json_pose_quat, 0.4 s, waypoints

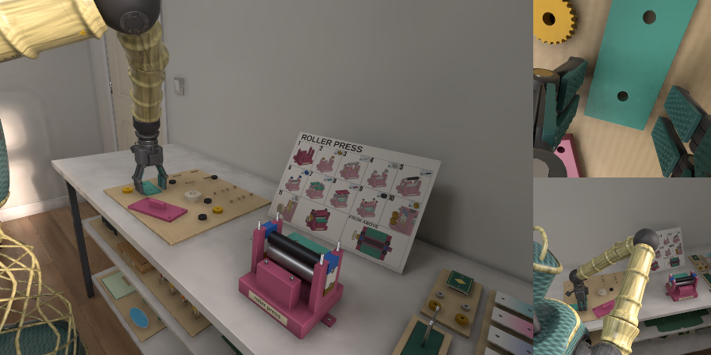R 538 151 33, -1 0 -100, 90 44 -1, 69. Base. Camera 634 -856 442, 30 89 -35, 95 -29 7
{"arm": {"position": [0.538, 0.151, 0.033], "rotation": [0.003, -0.531, -0.848, 0.004], "gripper": 0.069}, "base": [0.000, 0.000, 0.000]}

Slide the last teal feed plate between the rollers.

{"arm": {"position": [0.538, 0.152, 0.028], "rotation": [0.002, -0.531, -0.848, 0.003]}}
